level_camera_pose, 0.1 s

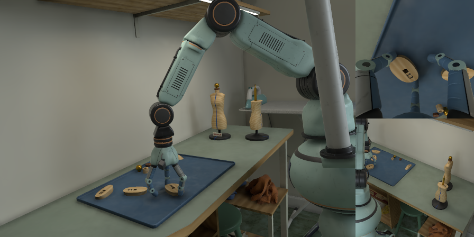R -70 394 846, -2 100 -2, -85 -1 52, 78, tips 0 -51 147, 34 20 146, -42 27 147. Base. Camera 419, -2 19 98, 100 9 0
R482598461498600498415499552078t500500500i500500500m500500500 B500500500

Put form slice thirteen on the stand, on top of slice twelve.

R485592464498600498415499553064t500507500m506490499
